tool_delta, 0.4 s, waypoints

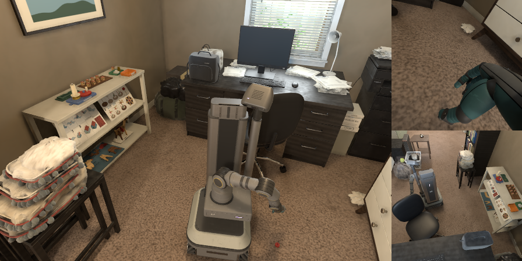R 566 1397 1055, -14 95 28, 98 9 17, 31, tips 13 10 104, 13 69 105, 5 37 63. Base. Camera 1644, 0 56 83, 100 0 0

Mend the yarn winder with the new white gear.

R472508578499498501501t500500500i500500500m500500500 B500500500
